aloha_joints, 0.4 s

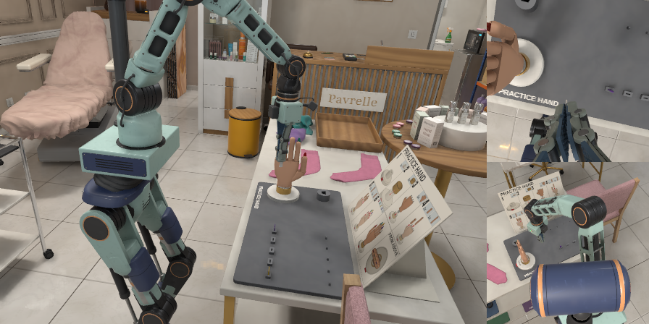R joints 23 27 40 111 -23 50 -1, 466 69 226, 0 -1 -100, 49 -87 1, 1. Torso joints 403. Base. Camera 497 -1003 693, -13 90 -42, 99 16 5
[0.410, 0.464, 0.701, 1.946, -0.396, 0.877, -0.009, 0.00, 0.403, 0.000, 0.000, 0.000]

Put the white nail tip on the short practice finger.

[0.191, 0.423, 0.688, 1.818, -0.315, 1.013, 0.521, 0.00, 0.403, 0.000, 0.000, 0.000]
